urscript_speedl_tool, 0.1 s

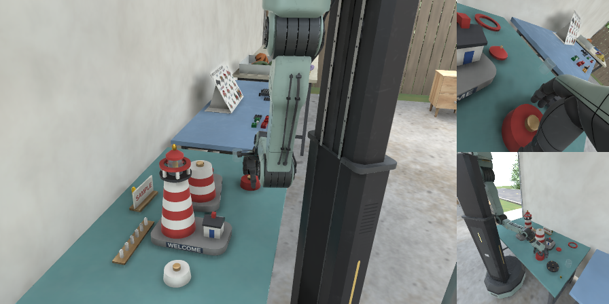R 109 769 1390, 0 100 0, -17 0 99, 101, tips 20 -3 149, 30 116 150, 8 117 150, -13 49 80. Base. Camera 810, 1 42 91, 100 -1 0

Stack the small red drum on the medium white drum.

speedl(in_tool([0.001, 0.000, 0.026, 0.00, 0.00, 0.00]), a=5)
rq_move(50)
set_thumb([0.001, 0.020, 0.000])
set_index([0.000, -0.015, 0.000])
set_middle([0.000, -0.017, 0.000])
set_ring([0.000, 0.000, 0.000])
set_base([0.000, 0.000, 0.00])
